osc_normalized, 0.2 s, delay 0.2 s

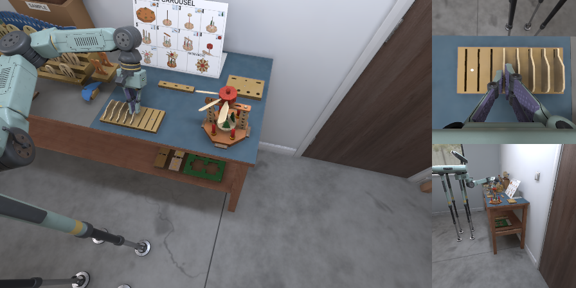R 541 -201 892, -44 0 -90, 0 100 0, 3. Base. Camera 89 -627 1541, 50 12 -86, 24 -97 0

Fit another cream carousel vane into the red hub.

[-0.001, -0.005, 0.037, 0.000, 0.000, 0.000, 1.00, 0.000, 0.000, 0.000]
